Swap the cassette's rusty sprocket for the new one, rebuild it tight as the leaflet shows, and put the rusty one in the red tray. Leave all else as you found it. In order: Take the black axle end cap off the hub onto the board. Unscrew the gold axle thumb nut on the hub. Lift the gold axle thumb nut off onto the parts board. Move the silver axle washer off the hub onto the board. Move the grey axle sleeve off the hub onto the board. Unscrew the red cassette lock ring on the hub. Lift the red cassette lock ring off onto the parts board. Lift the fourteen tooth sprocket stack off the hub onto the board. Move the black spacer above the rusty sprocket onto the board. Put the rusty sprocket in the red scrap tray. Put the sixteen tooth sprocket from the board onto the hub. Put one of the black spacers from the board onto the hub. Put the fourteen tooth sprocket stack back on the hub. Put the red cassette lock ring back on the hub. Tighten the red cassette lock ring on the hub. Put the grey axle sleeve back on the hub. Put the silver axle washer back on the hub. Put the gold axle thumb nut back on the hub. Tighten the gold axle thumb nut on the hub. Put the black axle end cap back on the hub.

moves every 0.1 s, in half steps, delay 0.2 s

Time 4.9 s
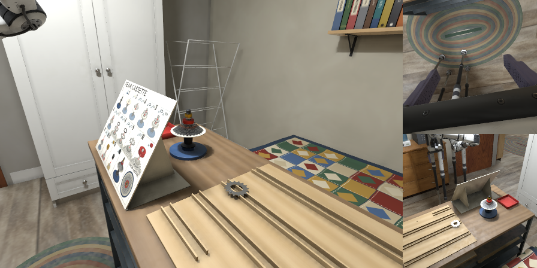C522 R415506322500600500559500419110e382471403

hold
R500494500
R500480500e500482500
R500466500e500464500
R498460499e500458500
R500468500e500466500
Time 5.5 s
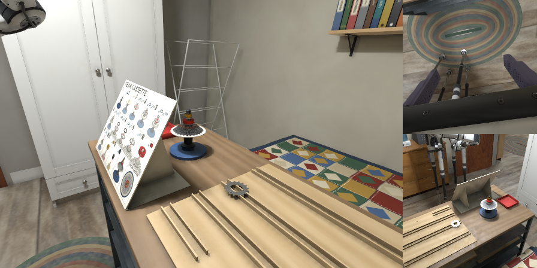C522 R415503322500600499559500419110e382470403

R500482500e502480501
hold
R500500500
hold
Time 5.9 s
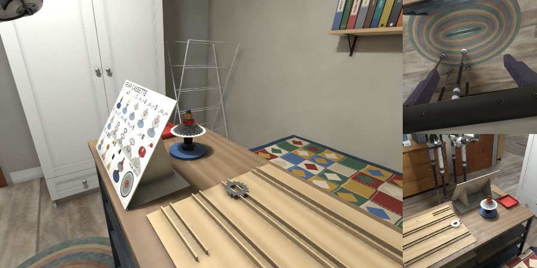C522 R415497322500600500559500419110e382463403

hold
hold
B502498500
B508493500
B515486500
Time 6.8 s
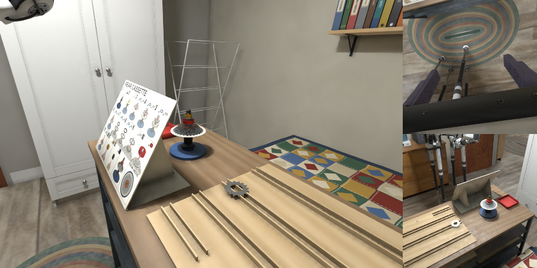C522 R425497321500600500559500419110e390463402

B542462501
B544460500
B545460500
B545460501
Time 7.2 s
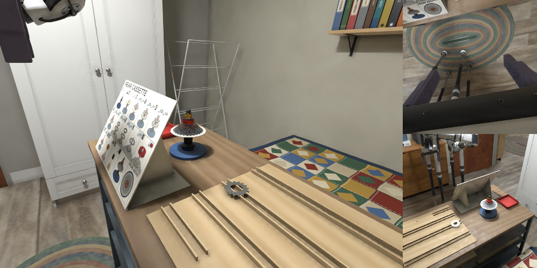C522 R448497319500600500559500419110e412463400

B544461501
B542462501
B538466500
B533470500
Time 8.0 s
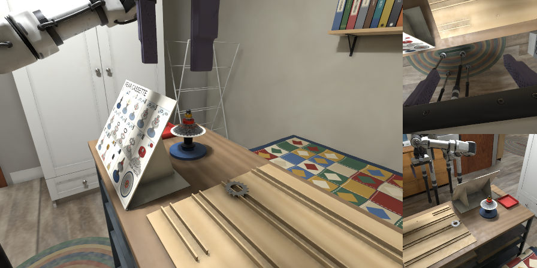C522 R492497315499600500559500419110e457463396

hold
hold
hold
hold
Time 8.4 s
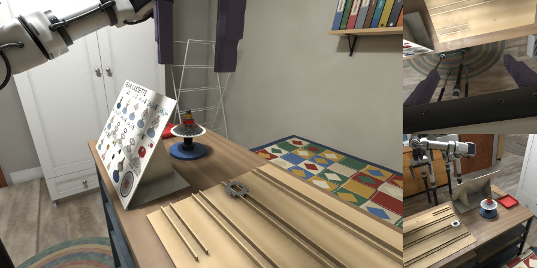C522 R496497315499600500559500419110e463463396

hold
hold
R500500504500498500460
R504504524500492500460
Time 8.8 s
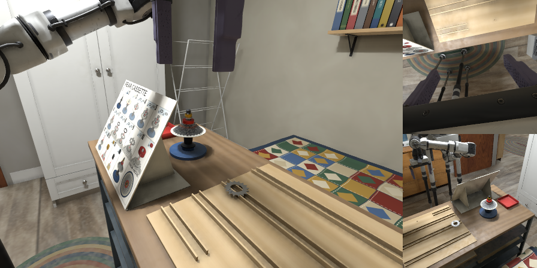C522 R496497315500600500559500419110e463463396

R510508549500484500460
R518510576500474500500
R521512593500468500500
R522516600500466500460
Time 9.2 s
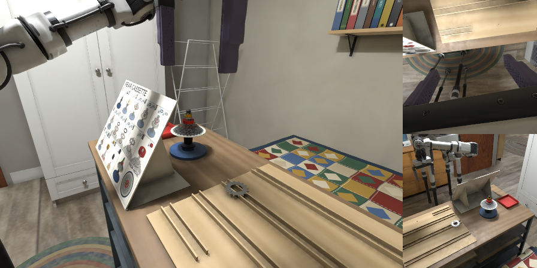C522 R497498322500600499566500425104e460464399

R523516603502466501460
R523516603502466501462
R523516603500464500500
R520516604500464500500
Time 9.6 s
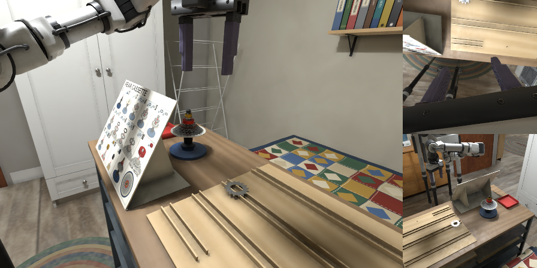C522 R502502344499600499583500444064e450467411

R517516605503464499500
R514518603503466499500
R509520604500466500500
R505522604500464500500
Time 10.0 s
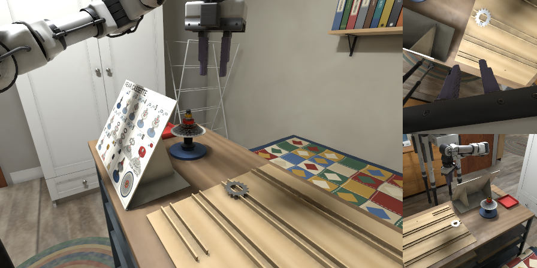C522 R506505367500600500595500468031e440470420

R500522606502464501500
R491524604502466501500
R486526602501466498500
R478530600501464498500
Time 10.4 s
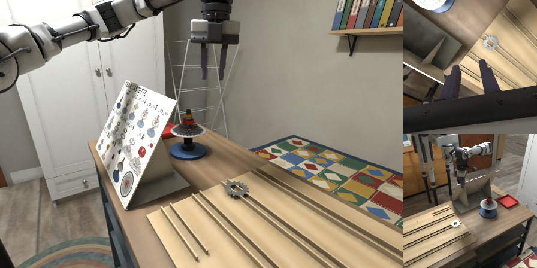C522 R507510389499600499600501494031e430473426

R471530597502464501500
R463532593502466501500
R458534591500466500500
R455538587500466500500
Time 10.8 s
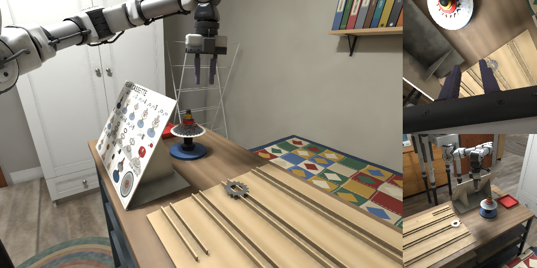C522 R502516411500600500598500521031e418477432

R458544582500466500500
R465548570502468501500
R475548554502474501500
R486544531501482498500
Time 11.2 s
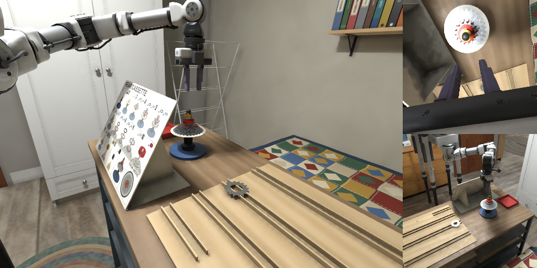C522 R493525429500600499589500545031e405481435

R494536513501486498500
R499520502
hold
hold
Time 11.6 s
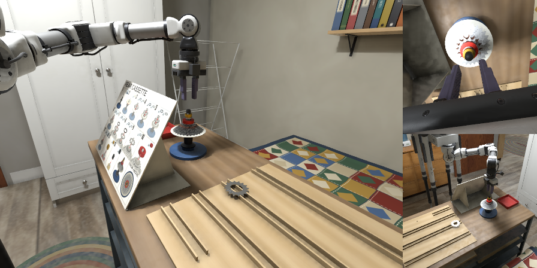C522 R490534435500600500583500556031e400486436

hold
Re497482497
Re498454490
R500500500e500436485
Re500430480
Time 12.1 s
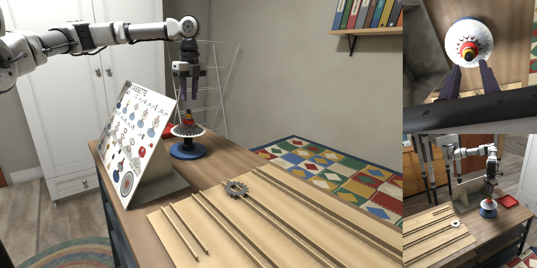C522 R490534435500600500583500556031e400484436

R497500501e501434478
Re505434476
Re508436473
R500500500499500502500e512448475
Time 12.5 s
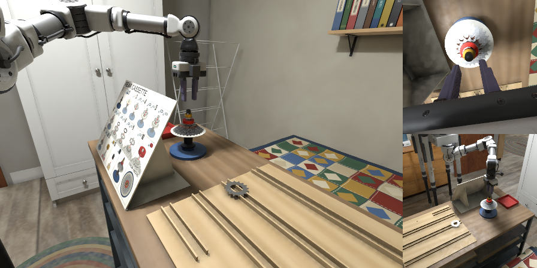C522 R490534435500600501582500557031e400470432

Re507474485
hold
hold
R500508500499486497500e496514509
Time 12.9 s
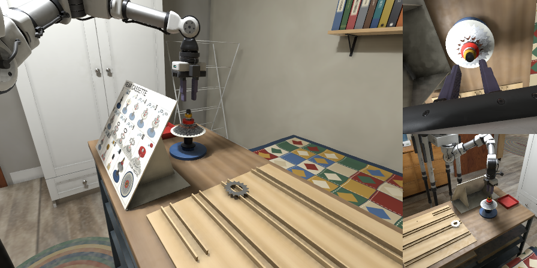C522 R490534435499600500582500557031e402460427

R500518500499474497500e492530516
R499524502500468500500e494536517
R499526502500468500500e492538516
R500526500499472497500e492542516
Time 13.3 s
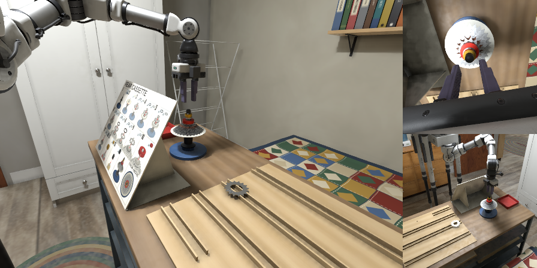C522 R490536435501600500577500564031e401463429

R500528500499478497500e492542516
R500528500500486500500e497532512
R500526500
R501518498
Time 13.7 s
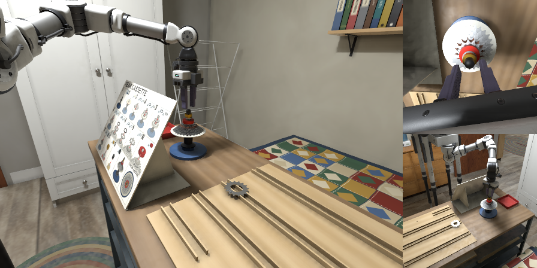C522 R490542435501600499562500579031e400472432

hold
hold
R500500500500500500468
hold
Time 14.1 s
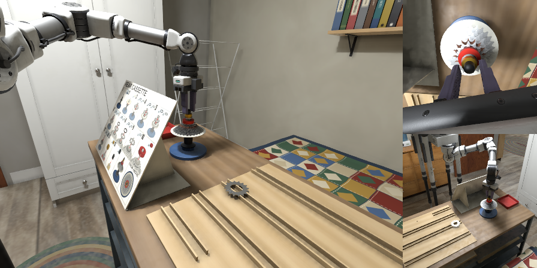C522 R490546435501600499560500580031e400474433

hold
hold
hold
hold
hold
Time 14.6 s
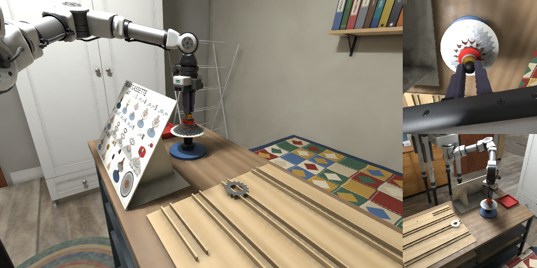C522 R490546435501600499560500580016e400474433

hold
R499480502
R503462497
R523454475500504500500e517492497
R542462451500506500500e539514502
R560484433500508500500
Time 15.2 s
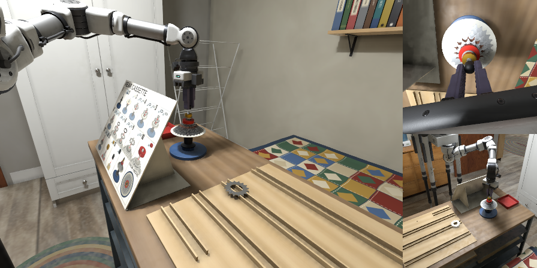C522 R491540435501600499560500580016e400472433

R567506423500508500500
R569518417500510500500
R569522417501510498500
R568524419501510498500
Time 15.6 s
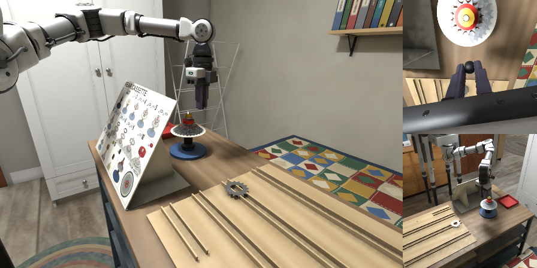C522 R503538420501600499565500576016e412474432

R570524420500510500500
R570524420500510500500
R568524419501508498500
R568524419501510498500
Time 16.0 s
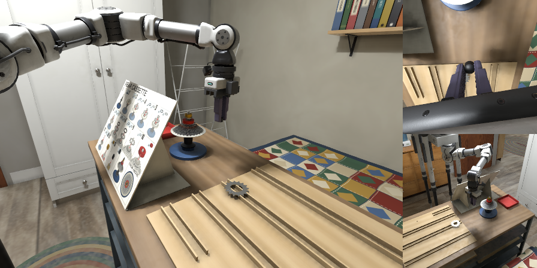C522 R518543402500600499570500571016e430477428

R568526419500510500500
R567528421500510500500
R565536422501510498500
R560550428499510497500
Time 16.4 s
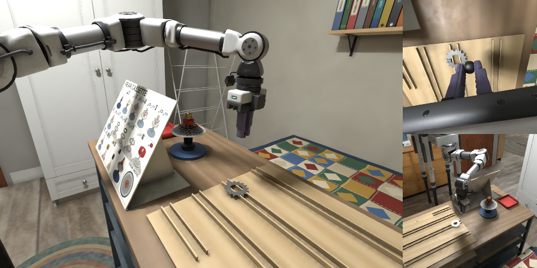C522 R533549384500600500575500566016e448481419

R553566438498510499500
R542582453500508500500
R529592467501508498500
R515590483501508498500
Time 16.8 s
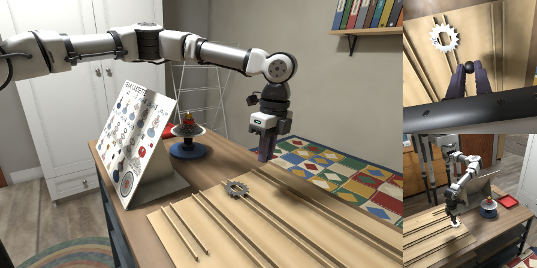C522 R546561370500600499580500560016e463489408

R505580494501506498500
R502562496
R500542500
R500520500
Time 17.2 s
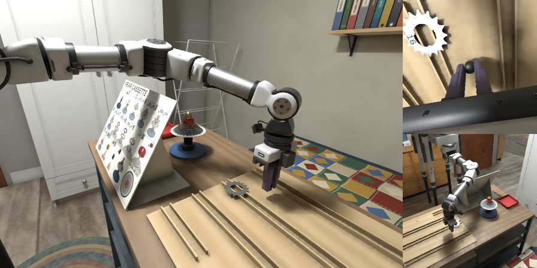C522 R549579366501600500583499556016e468499403

hold
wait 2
R499502502
R499504502
R500506500
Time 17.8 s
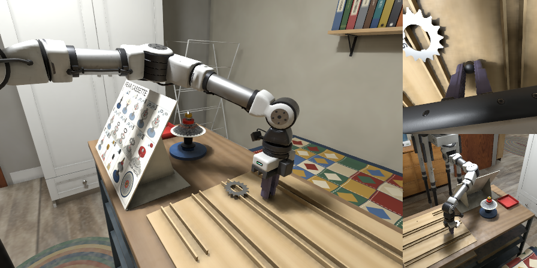C522 R549583366501600500583499556016e469502402

R500506500
R500506500
R500504500
R500500500
